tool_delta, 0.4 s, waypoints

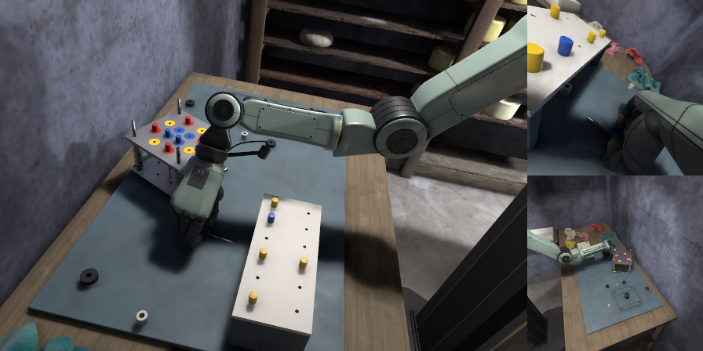R -59 598 482, 1 100 0, -36 0 -93, 11, tips 22 35 129, 23 78 130, 8 53 90, -13 49 80. Base. Camera 1493, 8 66 75, 99 -12 0

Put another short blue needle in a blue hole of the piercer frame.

R500500504500500500496t500503500i500496500m500500499r500500499 B500500500
